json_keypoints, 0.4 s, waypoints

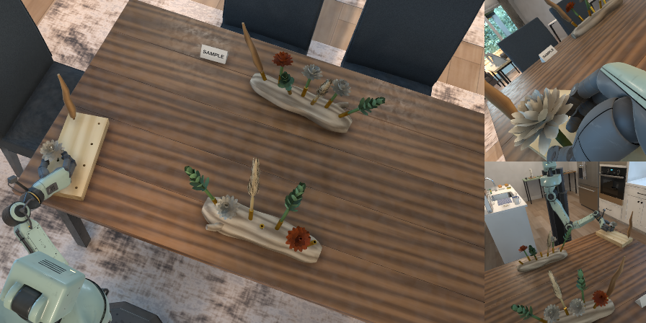R 271 619 74, 39 84 -38, 91 -42 0, 30, tips 20 32 148, 31 80 150, 9 81 150, -13 48 80. Camera 146 -364 1746, 35 31 -89, 78 -62 9
{"arm": {"points": [223.6, 518.9, 119.1, 248.1, 630.0, 73.5, 293.1, 609.0, 73.7], "thumb": [19.8, 31.8, 148.4], "index": [30.9, 80.3, 149.8], "middle": [8.5, 80.6, 149.9], "ring": [-13.3, 48.5, 79.9]}}

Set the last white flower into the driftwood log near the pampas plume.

{"arm": {"points": [225.1, 521.6, 119.7, 250.2, 632.4, 74.1, 293.7, 612.2, 74.2], "thumb": [19.8, 32.8, 148.5], "index": [30.9, 79.7, 149.8], "middle": [8.5, 78.6, 149.9], "ring": [-13.2, 48.5, 79.9]}}
